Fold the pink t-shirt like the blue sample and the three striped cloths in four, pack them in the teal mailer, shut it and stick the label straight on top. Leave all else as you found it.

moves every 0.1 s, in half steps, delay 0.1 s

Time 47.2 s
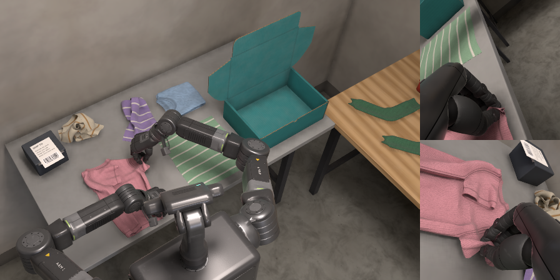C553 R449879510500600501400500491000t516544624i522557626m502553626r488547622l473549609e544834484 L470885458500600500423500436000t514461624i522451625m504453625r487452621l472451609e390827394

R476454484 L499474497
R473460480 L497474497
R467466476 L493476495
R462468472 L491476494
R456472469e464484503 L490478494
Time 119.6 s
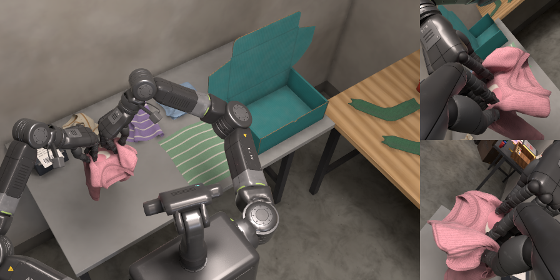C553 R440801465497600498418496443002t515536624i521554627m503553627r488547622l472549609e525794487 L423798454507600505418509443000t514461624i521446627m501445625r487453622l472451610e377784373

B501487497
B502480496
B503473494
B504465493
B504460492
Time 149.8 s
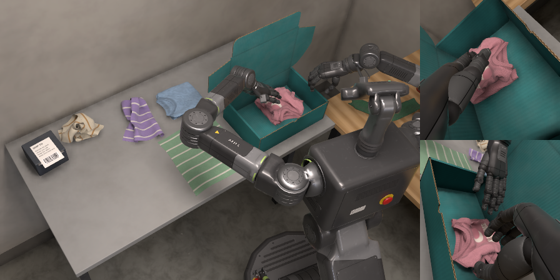C553 R612846570482598502402482509040t515519625i521574625m504574626r488575622l472577609e716820546 L555859559494600496419493442030t556396574i527356597m504347602r482355597l461377585e496801483

L493426484515494478500
L496444488511496485500
L499470493506498491500
L499488497
Le499494497
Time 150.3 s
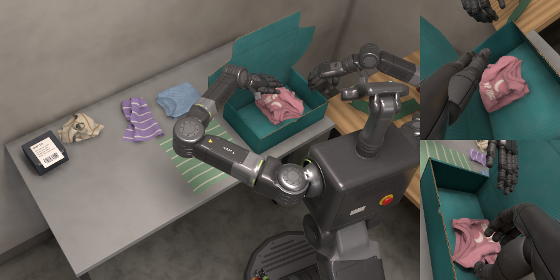C553 R612846570482598502402482509040t515519625i521574625m504574626r488575622l472577609e716820546 L554848557506600504420507440030t556396574i527356597m504347602r482355597l461377585e492801475

hold
hold
hold
Lt503502501i499502502
Lt519519511i498510510m500506506r501502503l500501500
Lt521547530i496523520m500519515r502511511l501503504
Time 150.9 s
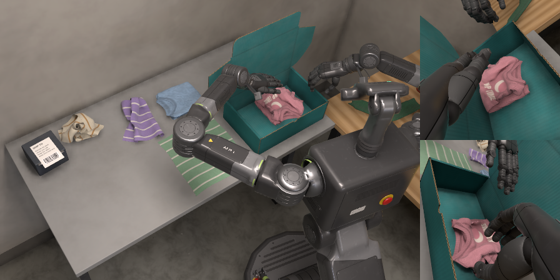C553 R612846570482598502402482509040t515519625i521574625m504574626r488575622l472577609e716820546 L554848557506600504420507440030t558398575i526358598m504347602r482355597l461377585e492800475

Lt499575543i495531522m500533519r504522518l505508510
Lt456589539i497522515m499534515r504525517l509515515
Lt442570520i498516508m499523508r503525513l509515513
Lt460540504m500514503r502517507l506510507
Lt484518497l503504503
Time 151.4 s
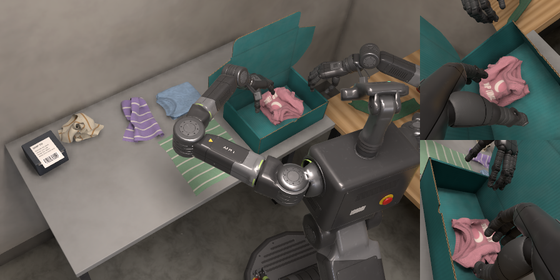C553 R612846570482598502402482509040t515519625i521574625m504574626r488575622l472577609e716820546 L554848557506600504420507440096t528501626i521392623m504388625r487387620l470393600e492800475

Lt492507498
Lt494503499r500501500 B499502500
B498509499
B496519498
B494530497
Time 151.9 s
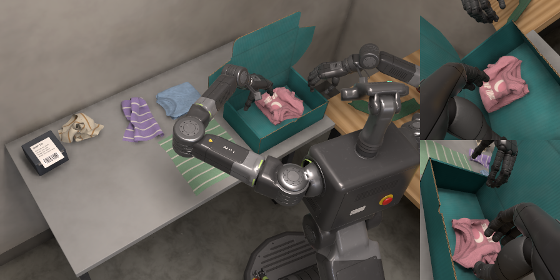C553 R612846569482598502402482509040t515519625i521574625m504574626r488575622l472577609e714820544 L553848556505600504420506440096t516512623i521394624m504393625r488393622l472395602e489800473

B491540497
B489548496
B488554496
B487559495
B486563494
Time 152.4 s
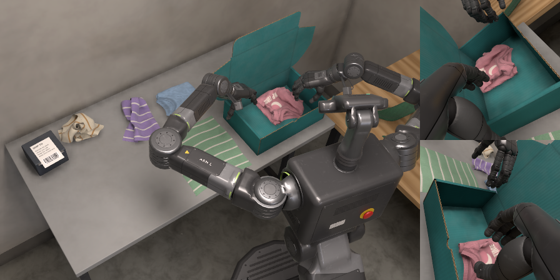C553 R589846552482598502402482510040t515519625i521574625m504574626r488575622l472577609e693820527 L531848540506600504419507441096t515513623i521394624m504393625r488393622l472395602e467800459

B486565494
B486566495
B486567495
B486563494
B487559495
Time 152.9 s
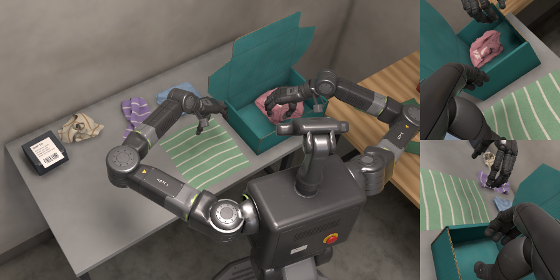C553 R564845534483598502402482512040t515519625i521574625m504574626r488575622l472577609e665820505 L505848523506600504418507443096t515513623i521394624m504393625r488393622l472395602e438800442

B489553495
B490546496
B492538497
B493529498
B496519498
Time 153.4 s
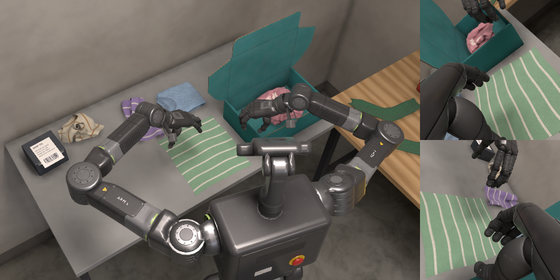C553 R544845520483598503402483514040t515519625i521574625m504574626r488575622l472577609e646820490 L485848510506600504417507444096t515513623i521394624m504393625r488393622l472395602e418800431

B498509499
hold
hold
R503498499
hold
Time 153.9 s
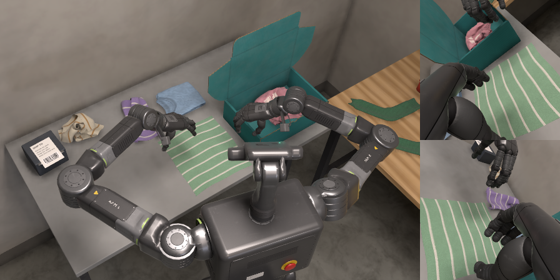C553 R542846519483598503403482514040t515519625i521574625m504574626r488575622l472577609e645820489 L483848509506600504417507444096t515513623i521394624m504393625r488393622l472395602e417800430

hold
R494498493500498500500t500501500i500499500m500499500r500496500l500496500 L496498500t500496501i500509501m500505500r500505500l500503502
R489500489501494498500t500510498i500495499m501497499 L495500507t500490501i500515501m500510500r500510500l500507504
R479504483499490497500t500503500i500498500r500498500l500497500 L490504513t500489501i500515501m500512500r500512500l500509505
R468506474500484496500t500508498i500496499m500497499r500499500 L485508520t499487500i500513500m500512500r500512500l500509504
